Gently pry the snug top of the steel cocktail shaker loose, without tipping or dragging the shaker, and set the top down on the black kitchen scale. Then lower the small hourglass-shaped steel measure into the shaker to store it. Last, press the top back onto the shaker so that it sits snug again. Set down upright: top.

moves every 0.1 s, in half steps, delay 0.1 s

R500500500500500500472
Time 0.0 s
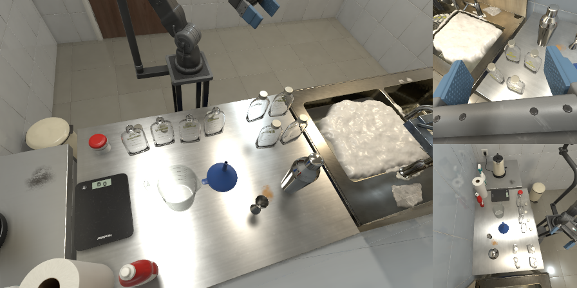C559 R543592414574535442440494420094

R507498490501502502500
R519494478502504504500
R534490458505508506500
R545486440509512509500
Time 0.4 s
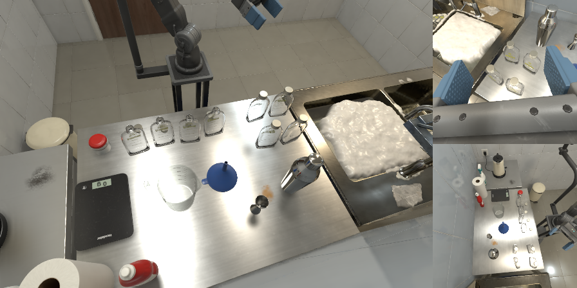C559 R545592412572536441439494421094

R554490425509512511500
R557498417509512509500
R557508413509512509500
R555514412509512509500
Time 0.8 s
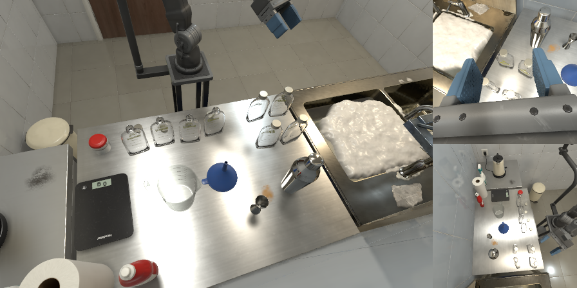C559 R557590395563546438432494427066

R549522410510512508500
R545528410510512507500
R541536411510510507500
R537542411510510507500
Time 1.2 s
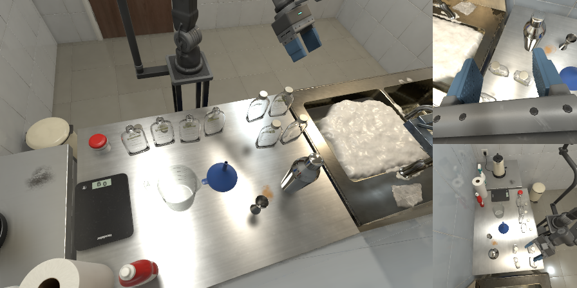C559 R568595376555555437426496432066

R530548412510510507500
R527552413509508505500
R524556417509508505500
R520560417509508505500
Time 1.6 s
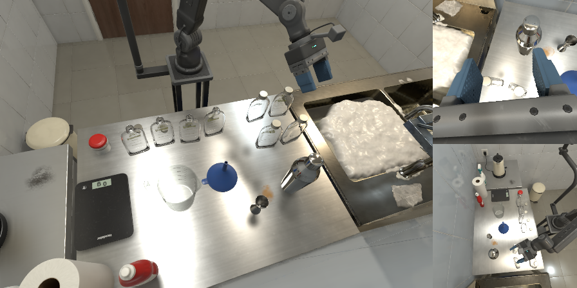C559 R574606357548562438423497437066

R514564419509508505500
R510568421508508503500
R507568427508506503500
R503566433508506503500
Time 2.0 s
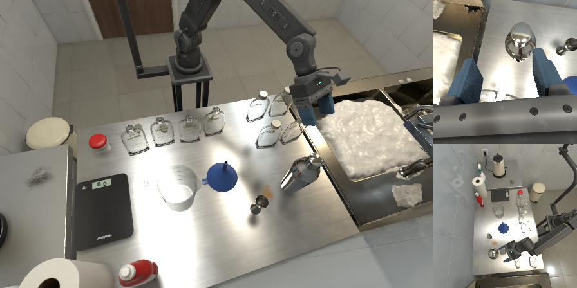C559 R577620340543567440419498441066

R500554447507506501500
R499540463504504500500
R498522481
R499508492
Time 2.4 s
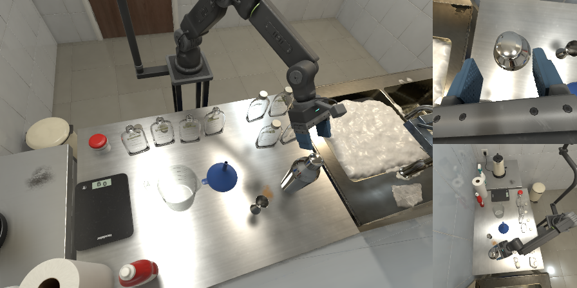C559 R577631330540571441417500444066

R499500498500500500500
hold
R500500500
R504506494
R509514487
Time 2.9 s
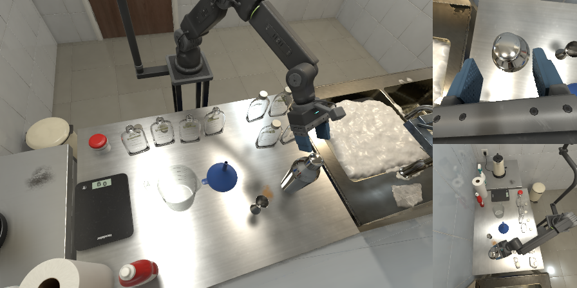C559 R577631329540571441417500444066

R514526478
R517534470
R518538468
R520534471
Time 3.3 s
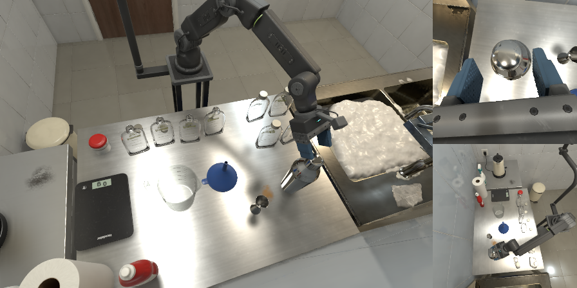C559 R580636325540571442417500444066

R516528477
R511520482
R506512489
hold
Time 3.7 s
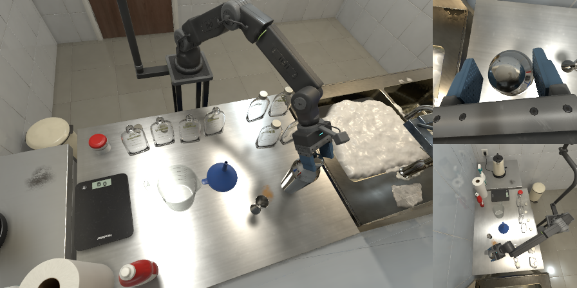C559 R583642320540571442417500444066

hold
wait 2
R500500500500500500460
R502500499500500500460
R502500499500500500460
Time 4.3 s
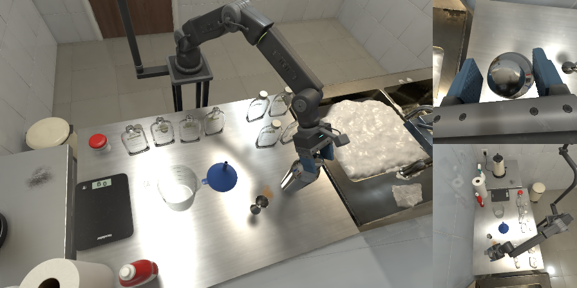C559 R583643319540571441417500444066

R500500500
hold
R500500500500500500460
R500500500500500500460
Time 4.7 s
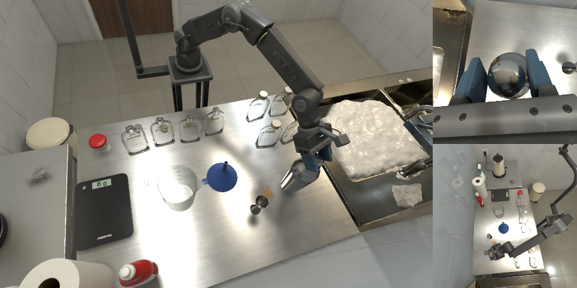C559 R583643319540571441417500444046

R500500500500500500460
R500500500500500500490
R499498503497500499490
R499496503497500497490
R499496503494500496500
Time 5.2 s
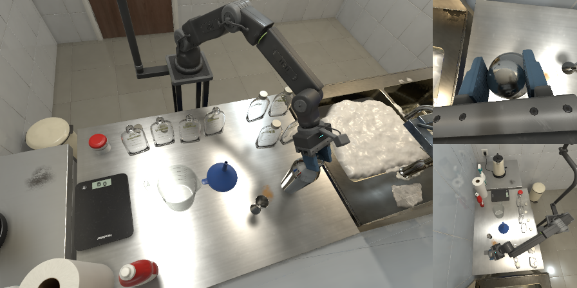C559 R583643319540570441417500444044

R497496503494500496500
R498496505494500496500
R499494503
R499492503497500499500
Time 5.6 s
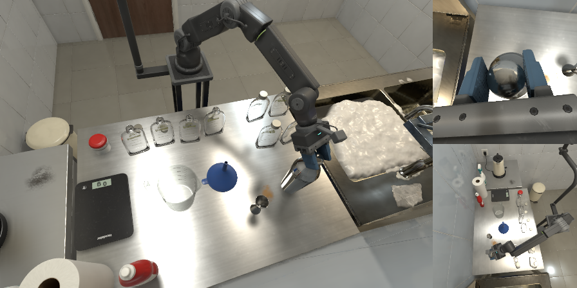C559 R583642320542566438417500444044

R498490501
R499486498501500502500
R501478497503500503500
R503476497505500502500
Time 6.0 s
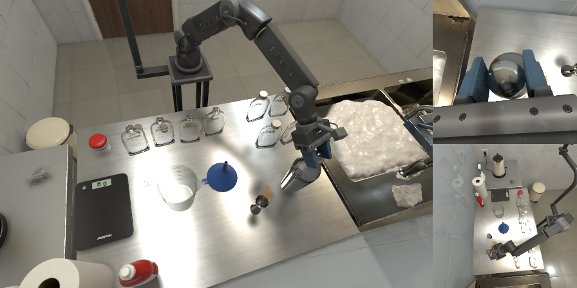C559 R583640320542566438417500444044

R503478497506500504500
R503484497506500504500
R503488497506500504500
hold
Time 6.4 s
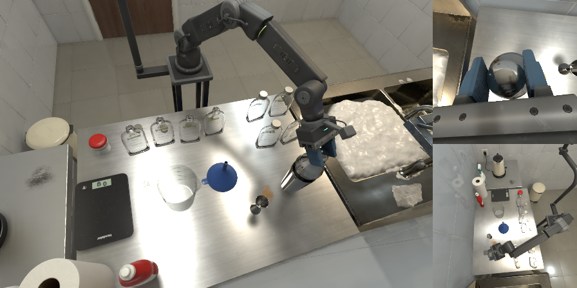C559 R583635319540570441417500444044

R500498500
hold
hold
R482492490500504500500
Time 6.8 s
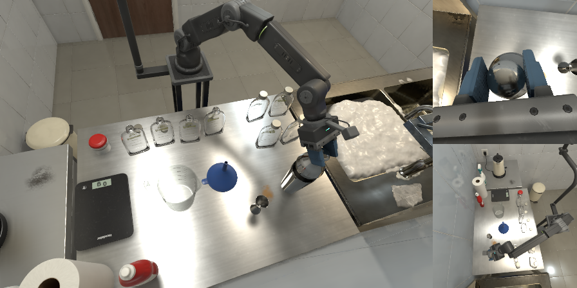C559 R583635319540571442417500444044

R462486480500508500500
R438478469500512500500
R420472464500514500500
R406470461500516500500
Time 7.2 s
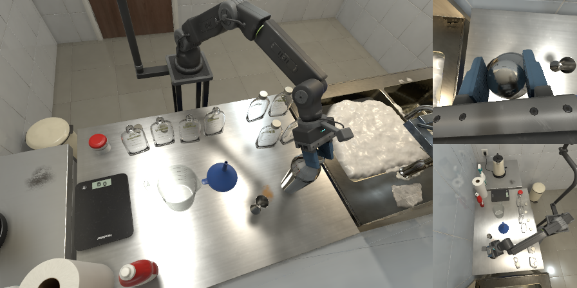C559 R576632315537571440414500448044

R398474463500518500500
R394476464500520500500
R393478467500520500500
R393480471500520500500
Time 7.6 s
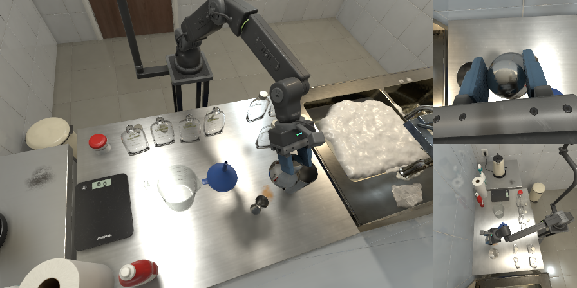C559 R558627308530571436409500458044

R392482474500518500500
R393484476498518501500
R392486479498520501500
R391488481500520500500
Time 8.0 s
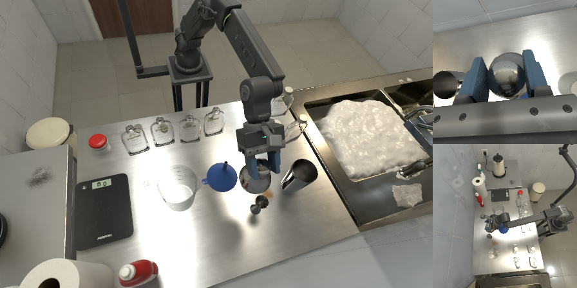C559 R532623302520571432404500472044

R389490482500520500500
R388490485501520502500
R389492486501518502500
R389496486500518500500
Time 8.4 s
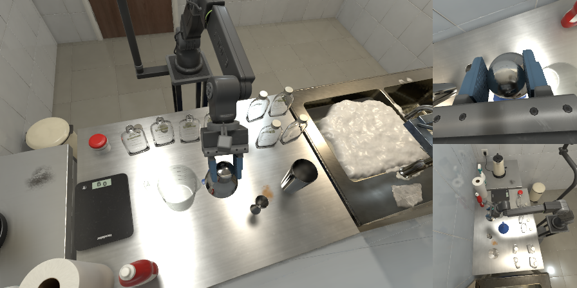C559 R508620298509571430401500487044

R389502488500520500500
R389510488500520500500
R389518488500518500500
R391524487500518500500
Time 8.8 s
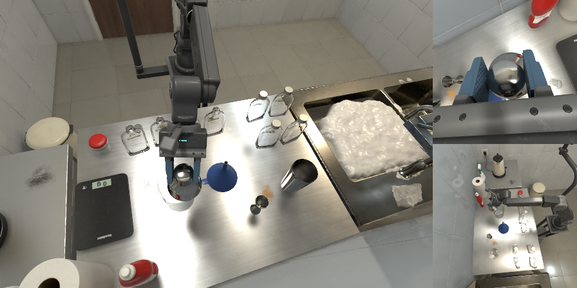C559 R485621295500571429400500501044

R394530488500518500500
R397538490500518500500
R399544491500518500500
R404552491500516500500
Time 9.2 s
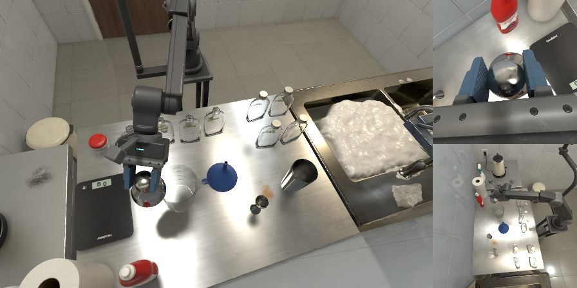C559 R462627293491571430401500514044

R406560492500514500500
R411566492499514503500
R415570492499514503500
R420574492500514500500
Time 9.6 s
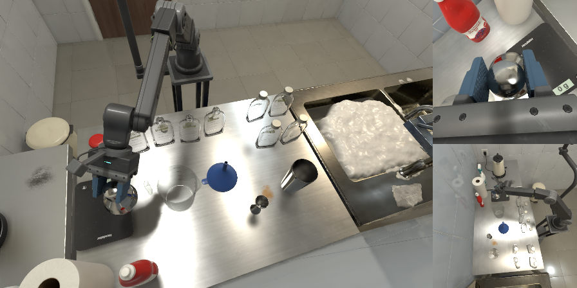C559 R442640291483571431403500525044

R424578492500512500500
R431584494500512500500
R439582497500510500500
R460574498500506500500
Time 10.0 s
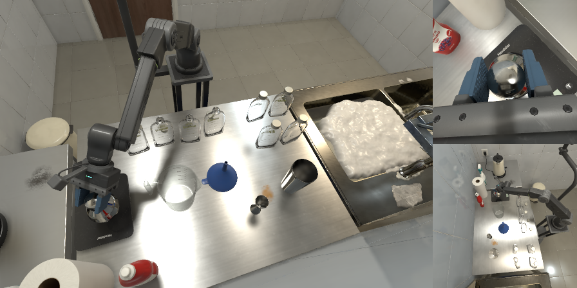C559 R426657289476571433406500533044

R482558499
R496542500
R500526500
R502512499
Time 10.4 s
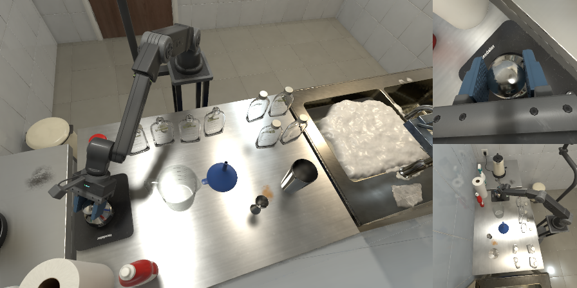C559 R420670289474571434407500536044

hold
hold
R500502500500500500522
hold
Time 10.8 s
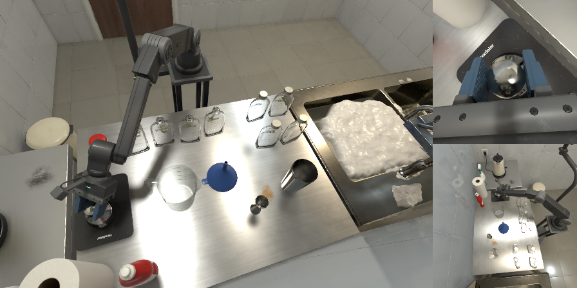C559 R420671289474571434407500536044

hold
hold
hold
hold
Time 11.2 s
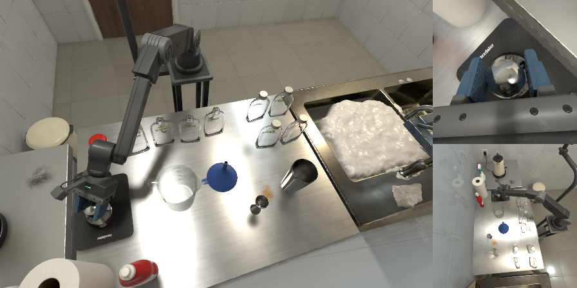C559 R420671289475571434407500536053

hold
hold
R502490505
R507472515
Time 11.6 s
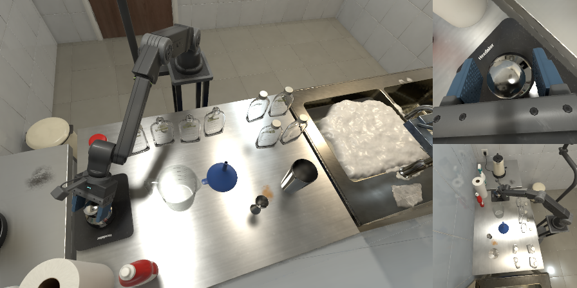C559 R420671289475571434407500536066

R519452522
R537434525502496499500
R561428523502490499500
R581432514502486499500
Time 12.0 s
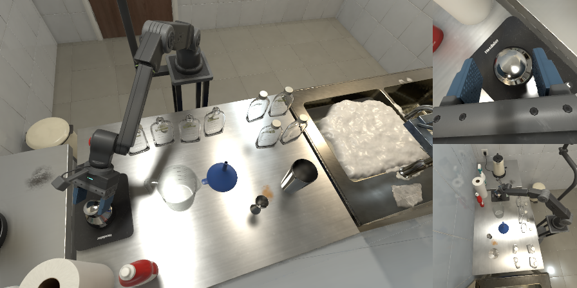C559 R424662293475571434406500535066

R597444507502484499500
R603450504502484499500
R607458504502482499500
R611466503504482498500
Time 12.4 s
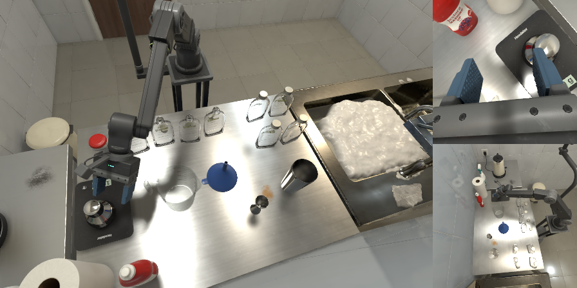C559 R444649295483571432403500524066

R612476500504480498500
R614486499503480501500
R616496500503480501500
R616502500502480499500
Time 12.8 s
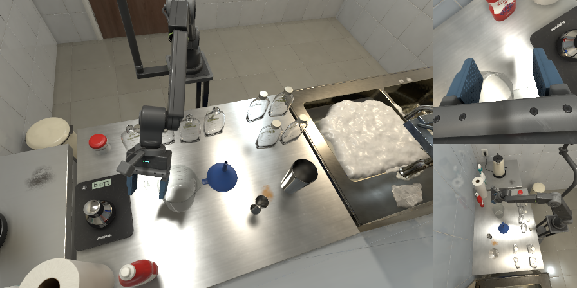C559 R467644295493573432401500511066

R615506501502478499500
R615512503502478499500
R614516506502480499500
R614520510502480499500
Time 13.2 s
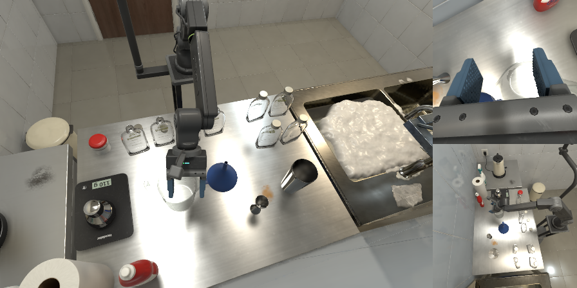C559 R492645296503574433400500495066

R612524515502480499500
R611526518503480501500
R610528521503480501500
R609530523502478499500
